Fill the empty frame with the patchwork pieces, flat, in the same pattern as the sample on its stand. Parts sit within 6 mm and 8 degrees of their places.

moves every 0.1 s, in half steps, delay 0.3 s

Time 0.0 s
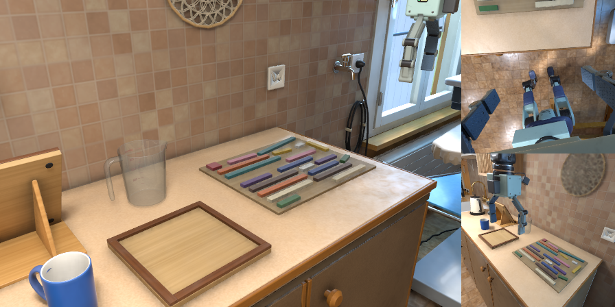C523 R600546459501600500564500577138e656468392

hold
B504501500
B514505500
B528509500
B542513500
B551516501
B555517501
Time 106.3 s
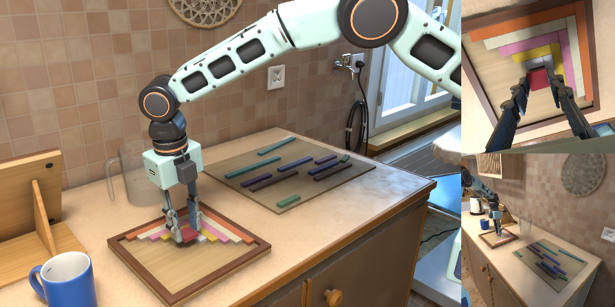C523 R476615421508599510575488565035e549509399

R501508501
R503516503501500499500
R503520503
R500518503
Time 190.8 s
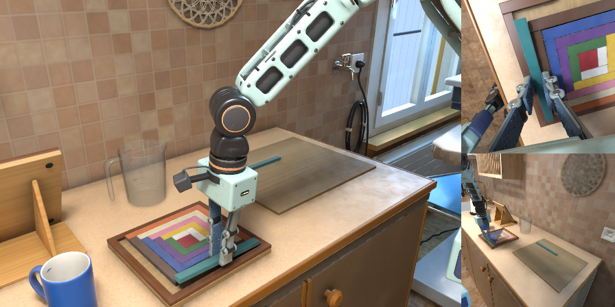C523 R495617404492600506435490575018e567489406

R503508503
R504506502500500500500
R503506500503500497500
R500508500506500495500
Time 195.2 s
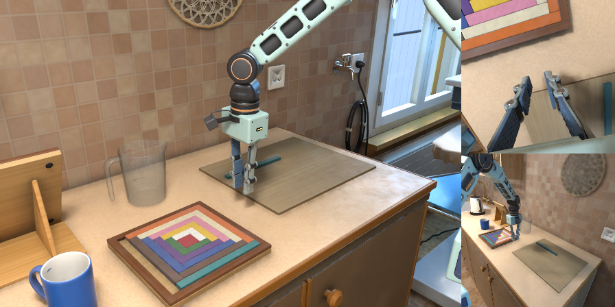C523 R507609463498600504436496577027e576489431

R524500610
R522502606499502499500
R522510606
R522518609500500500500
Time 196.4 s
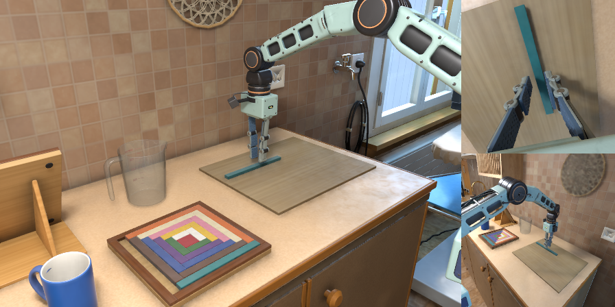C523 R520617521500600499437501578027e578515463

R501510501
R501520501
R500522500
R500518500
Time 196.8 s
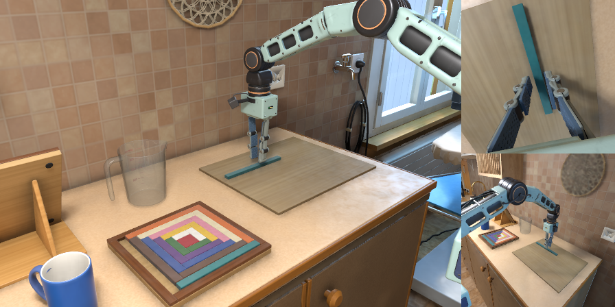C523 R520617521500600499437501578027e578516463

R501514499
R500508500
R500502500
hold
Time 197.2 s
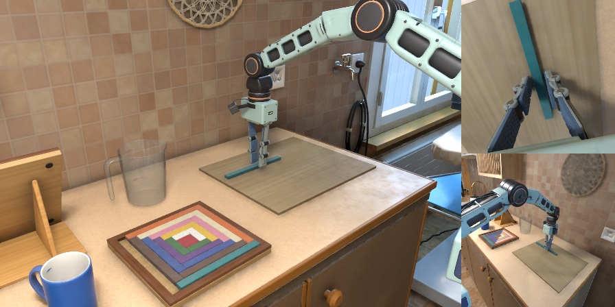C523 R520621521500600499437501578027e577517464

R500500500
hold
R500500500500500500487
R500500500
hold
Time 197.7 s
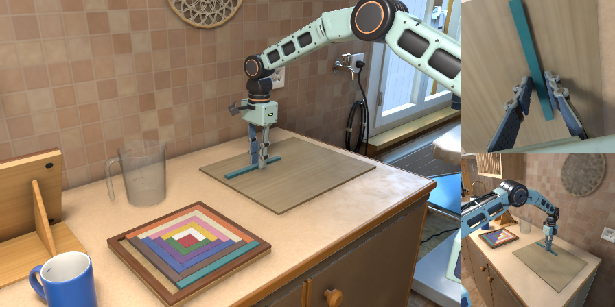C523 R520622521500600499437501578027e577518464

hold
R500498500
R499482499500500500495
R499462493500502500500
R497450470500508500500
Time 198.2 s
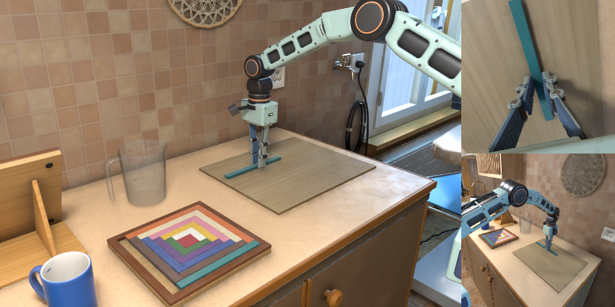C523 R520622521500600499437501578018e577518464

R493450444500516500500
R489460419499526499500
R486472403499532499500
R483484394499534499500
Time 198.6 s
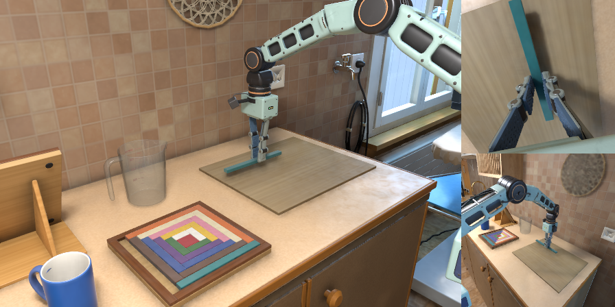C523 R520615518500600500439500579017e578512461

R482494393499534499500
R479500395499534499500
R475500397500534500500
R472500394500536500500
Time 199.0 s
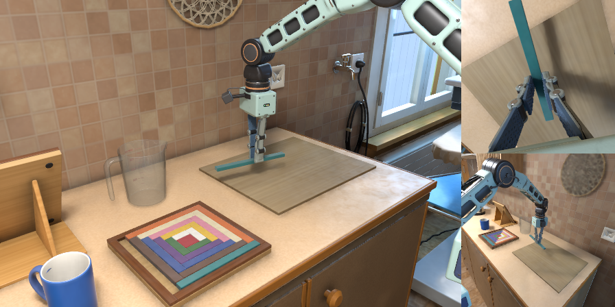C523 R517608498500600500458500591017e578499449

R469500396497536500500
R462500397497536500500
R459500400499536499500
R455498401500534500500
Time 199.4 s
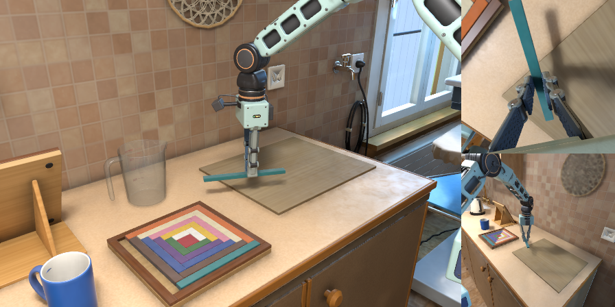C523 R512608476500600501483499599017e576492436

R450500405500534500500
R444500408499536501500
R441500410499536501500e466516447
R437500411499536501500
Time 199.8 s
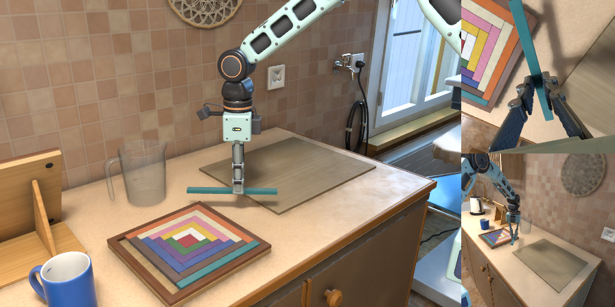C523 R503608454501600500510500599017e571490425

R434500414500534500500
R429500418501534501500
R429504421500534503500
R427510418499534501500
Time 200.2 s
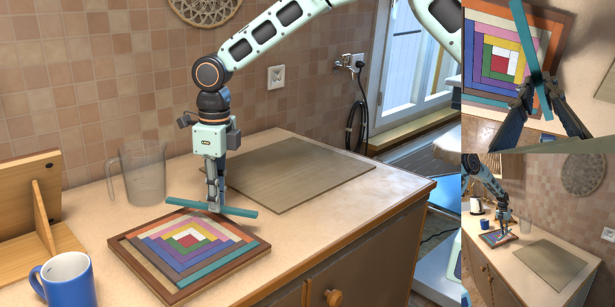C523 R490608434501600500537500593017e563494414

R426516424500534500500
R434524435500530503500
R442526444500524503500
R457522461500518503500
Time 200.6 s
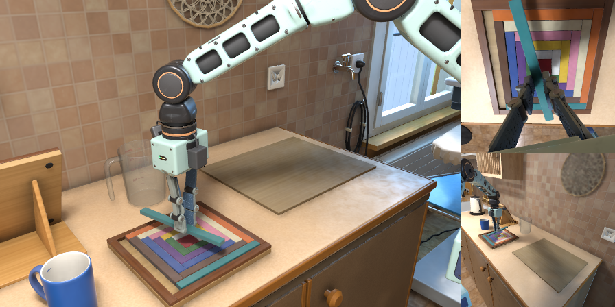C523 R475609416501600500560499580017e554503404

R470516473499512501500
R487508485499506501500
R496502496
hold
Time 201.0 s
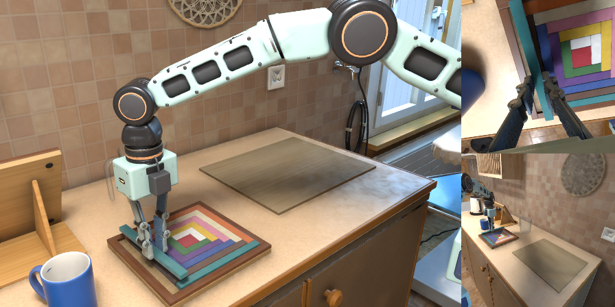C523 R462614404501600501574499567017e545517398

hold
hold
R500508500501500499500
R500514500
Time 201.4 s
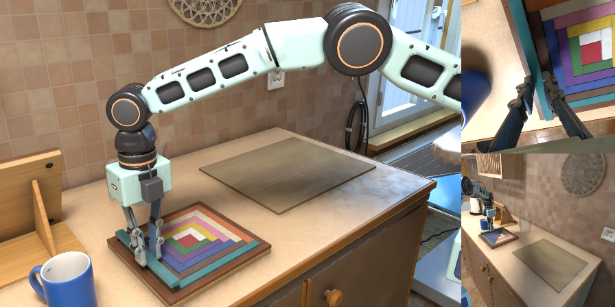C523 R460615402500600500576500565017e544519397

R500516500
R499510501
R503504503
R504500504
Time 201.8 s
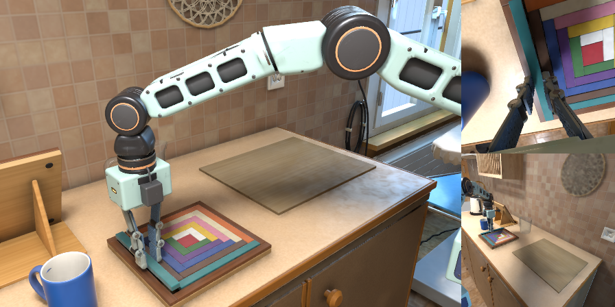C523 R460617402501600501576499565017e544520397

R501498504495502497500
R497498503492502494500
R496500504495500494500
R496502504
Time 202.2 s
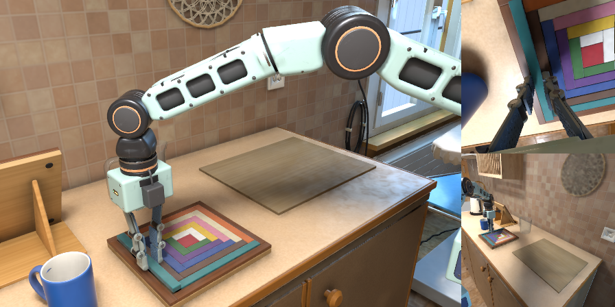C523 R461618403501600500576499565017e544520397

R497506503503500503500
R497510503505500506500
hold
R500504500
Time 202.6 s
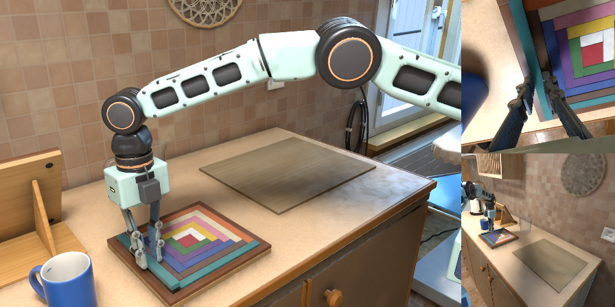C523 R460618403504600497576499565018e542524399

hold
R501502499500500500500
hold
hold
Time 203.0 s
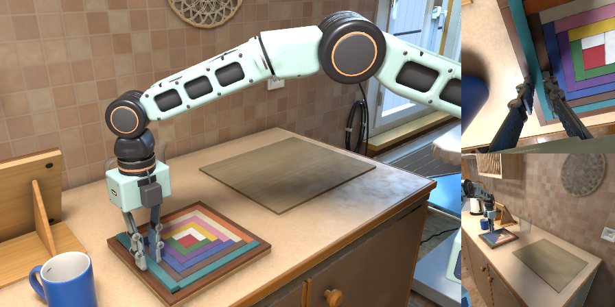C523 R460619404501600500576499565017e543522398

R500500500499500499510
R500500500499500499509
R500500500500500500500
hold
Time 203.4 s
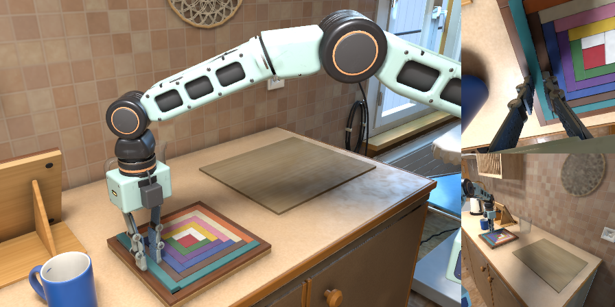C523 R460619403501600500576499565018e543522397

R500498500
R500484500
R501466501
R508444503
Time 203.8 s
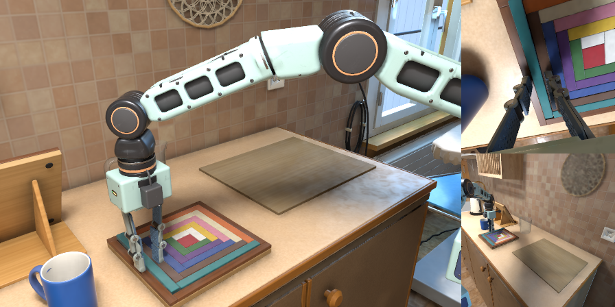C523 R460619403501600500576499565027e543522397

R517432507500500500540
R525420510500500500540
R532416515500500500540
R535426515500500500540
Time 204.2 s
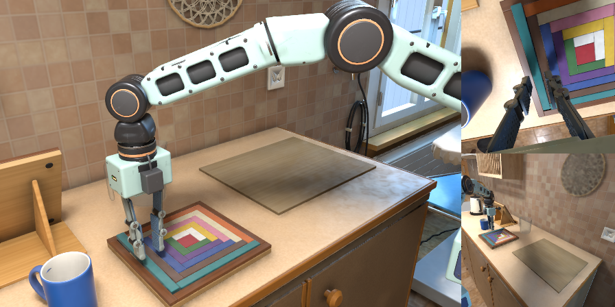C523 R461610404501600500576499565027e545518398

R536440516500500500540
R533462513500500500540
R528480513499500499540
R517494507499500499540
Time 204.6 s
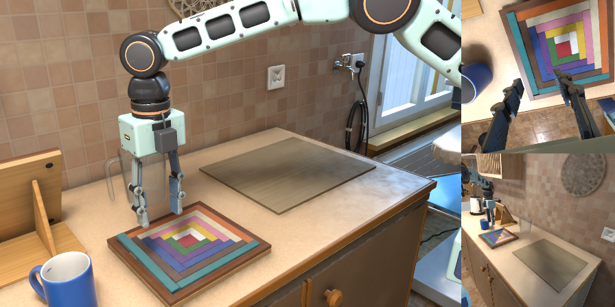C523 R468593407500600500576500565065e552505398

R505500503501500499538
R501500499501500499500
R499500499
R496502501500500500460
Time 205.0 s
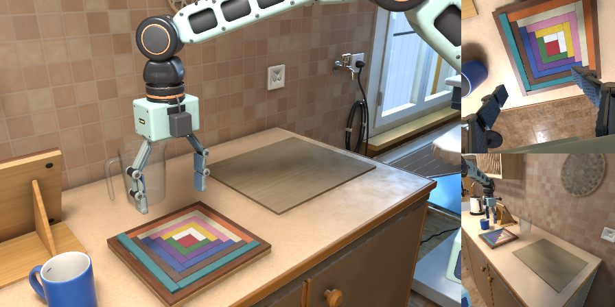C523 R473590409500600500576500565128e558498399

R487510509500500503460
R474520516500500506460
R459530526502500509460
R444538534505500512460
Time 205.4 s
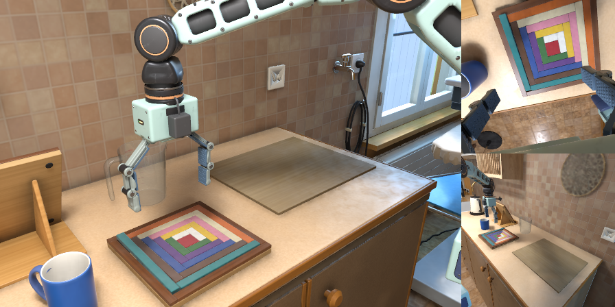C523 R472590409500600500576500565135e557498399

R436548539505500514460
R428552543503500516460
R427552544505500517460
R427550544505500517460
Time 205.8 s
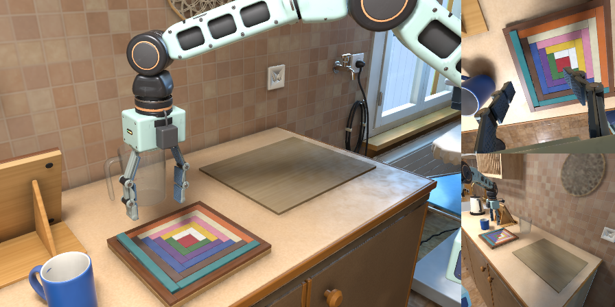C523 R462597415493600502576504565083e553504401

R433546542505500517461
R443540535503500516500
R456530526502500511500
R469520517502500509500
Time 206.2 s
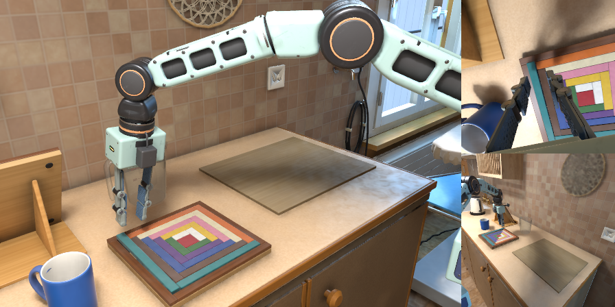C523 R447608424482598505575510565025e545518406

R483510508
R494502503
hold
hold
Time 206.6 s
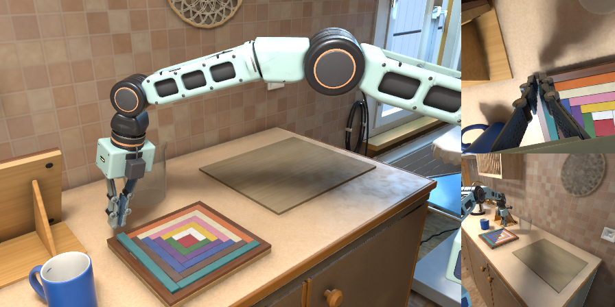C523 R439614429476597507574514566006e541529409

R499508501
R501518501500500503500
R501520501
R501514499
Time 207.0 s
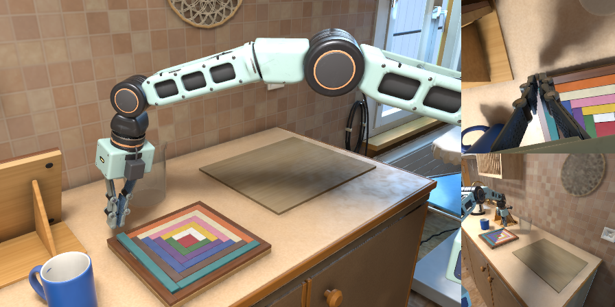C523 R438614430475597507574515566006e541529409

R502506496
R503502495
R504500496
R506500495
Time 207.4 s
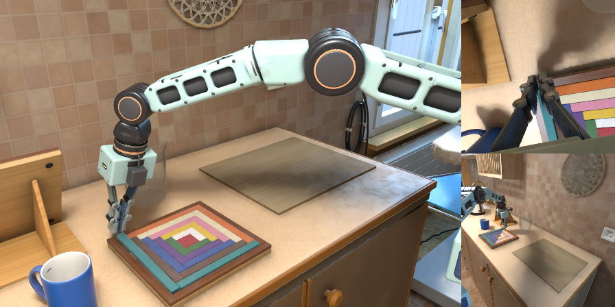C523 R439618430474596507574515566006e541529409

R503500495
R503500495
hold
hold
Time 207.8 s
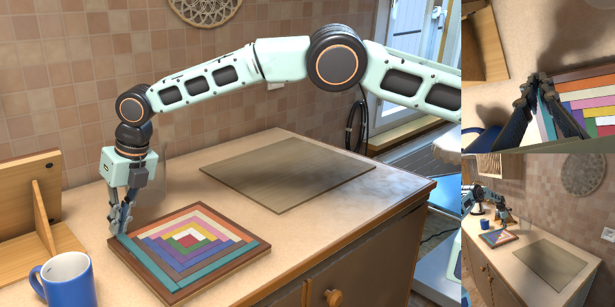C523 R440618429474596507574516566006e541527408

hold
R500484500499500499520
R504468499
R513452496499498496500
R525440491499498493540
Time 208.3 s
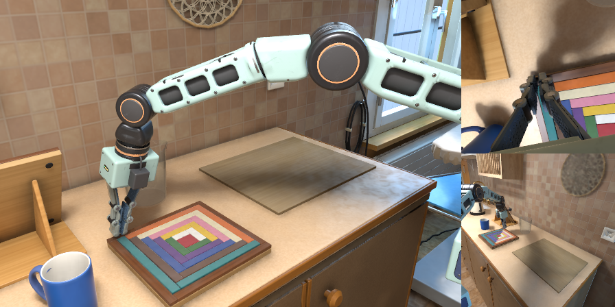C523 R440618428474596507574515566006e541527408

R536434486498500489540
R546430483497500484540
R553436482495498483540
R558440481495498480540
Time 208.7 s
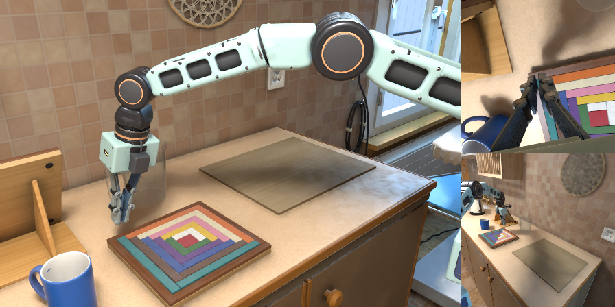C523 R442609427477597506574514566006e543522408

R558454481495500480540
R555466480497500481540
R546484486497498484540
R535494488496498487540
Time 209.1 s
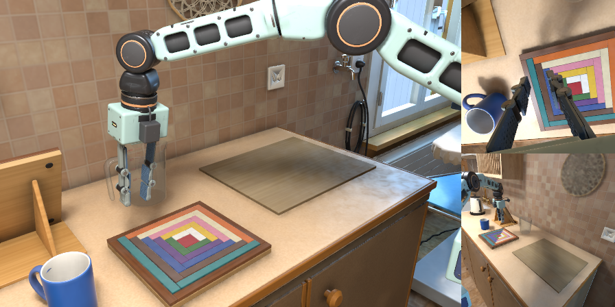C523 R454594423488599503574507566040e548513407

R519502494498500491540
R506502497500500497540
R500500500500500500527
hold
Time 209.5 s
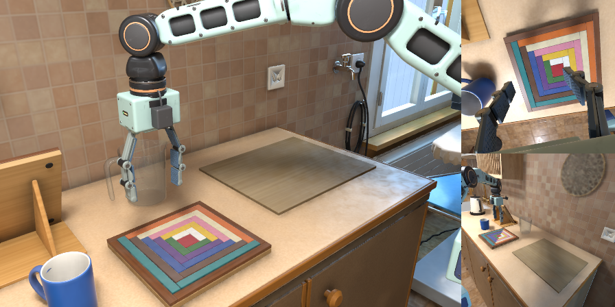C523 R463589420499600500574501567097e550508406

hold
hold
hold
hold
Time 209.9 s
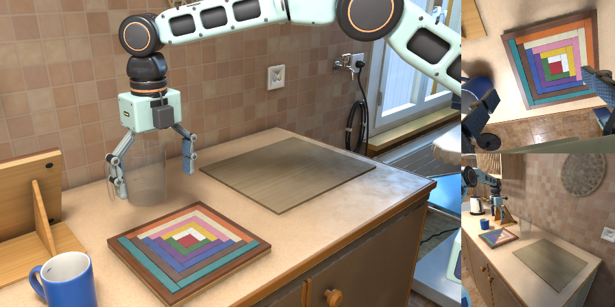C523 R464589420500600500574500567138e550508405

hold
hold
hold
hold
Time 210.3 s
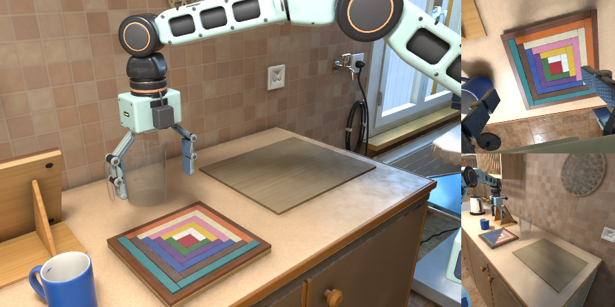C523 R464589420500600500574500567138e550508406

hold
hold
hold
hold
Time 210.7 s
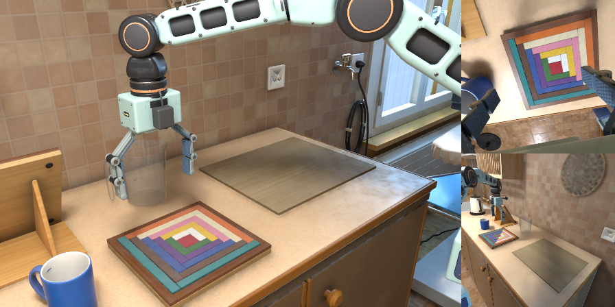C523 R464589420500600500574500567138e550508406

done
